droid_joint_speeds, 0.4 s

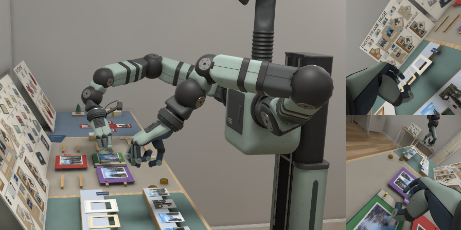R joints 108 29 66 74 53 -52 -116, 506 -109 48, -23 0 -97, 0 100 0, 17, tips 14 18 91, 14 60 91, 5 37 62, -9 34 55. L joints 154 68 43 120 66 2 -42, 469 331 134, 1 -1 -100, -100 0 -1, 9, tips 15 -24 91, 15 -55 92, 5 -37 62, -8 -34 55. Torso joints 606. Base. Camera 648 1364 469, -22 -96 -19, -97 22 3

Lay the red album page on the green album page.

[0.08, -0.01, -0.01, 0.00, 0.03, -0.06, 0.02, 0.78, 0.000, 0.000, 0.000, 0.000, 0.000, 0.000, 0.000, 0.000, 0.000, 0.000, 0.000, 0.000, 0.00, 0.00, 0.00, 0.00, 0.00, 0.00, 0.00, 0.89, 0.000, 0.000, 0.000, 0.000, 0.000, 0.000, 0.000, 0.000, 0.000, 0.000, 0.000, 0.000, 0.000, 0.000, 0.000, 0.000]
